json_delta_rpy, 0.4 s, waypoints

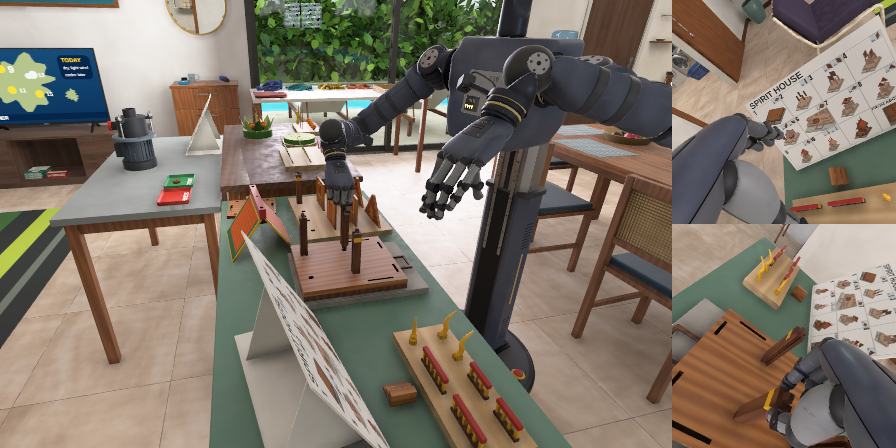R 477 -114 179, 0 0 -100, 32 95 0, 6, tips 15 32 124, 16 60 125, 7 45 63, -10 43 56, -22 42 51. L 549 320 382, 0 0 -100, -100 0 0, 96, tips 15 12 123, 21 -106 124, 4 -106 125, -13 -107 122, -28 -104 102. Base. Camera 1028 725 632, -47 -76 -44, -85 52 1

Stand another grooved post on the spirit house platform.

{"right": {"position": {"x": 0.1, "y": 0.2, "z": -10.2}, "rotation": {"roll": 0.0, "pitch": -0.1, "yaw": 0.0}, "grip": 0.00, "thumb": {"thumb_x": 1.9, "thumb_y": 15.9, "thumb_z": -5.0}, "index": {"index_x": 2.3, "index_y": -15.5, "index_z": -5.8}, "middle": {"middle_x": 0.0, "middle_y": 0.1, "middle_z": 0.0}, "ring": {"ring_x": -0.1, "ring_y": 0.2, "ring_z": -0.2}, "little": {"little_x": 0.3, "little_y": 0.0, "little_z": 0.0}}, "left": {"position": {"x": -0.1, "y": -0.2, "z": 0.2}, "rotation": {"roll": 0.0, "pitch": -0.1, "yaw": 0.0}}, "base": {"forward": -0.1, "left": 0.0, "turn_left": 0.0}}
